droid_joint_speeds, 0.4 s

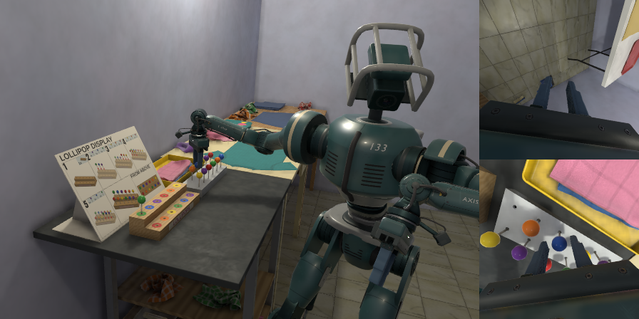R joints -52 51 84 80 -118 108 -32, 68 -719 93, 0 1 -100, -36 -93 -1, 40. L joints 96 65 -91 141 61 -83 -12, 409 217 182, 57 0 -82, 82 1 57, 28. Torso joints 355. Base. Camera 1122 424 659, -72 -62 -33, -67 74 7

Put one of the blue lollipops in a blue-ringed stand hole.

[0.02, -0.03, -0.08, -0.01, -0.01, -0.07, 0.00, 0.63, 0.00, 0.00, 0.00, 0.00, 0.00, 0.00, 0.00, 0.74, 0.000, 0.000, 0.000, 0.000]
